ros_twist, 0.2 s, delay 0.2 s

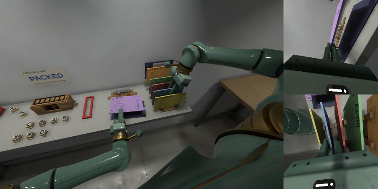R 396 -405 116, 10 28 -96, 94 -34 0, 18. L 457 -131 59, 89 -45 0, 0 0 -100, 4. Base. Head -33 46. Camera 134 -45 514, 58 -38 -72, -55 -83 0

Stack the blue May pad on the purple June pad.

right_twist: {linear: {x: 0.000, y: 0.000, z: 0.000}, angular: {x: 0.00, y: 0.00, z: 0.00}}
right_gripper: {position: 0.018}
left_twist: {linear: {x: 0.002, y: -0.001, z: -0.023}, angular: {x: 0.00, y: 0.00, z: 0.00}}
left_gripper: {position: 0.000}
cmd_vel: {linear: {x: 0.000, y: 0.000}, angular: {z: 0.00}}
head: {pan: 0.00, tilt: 0.00}
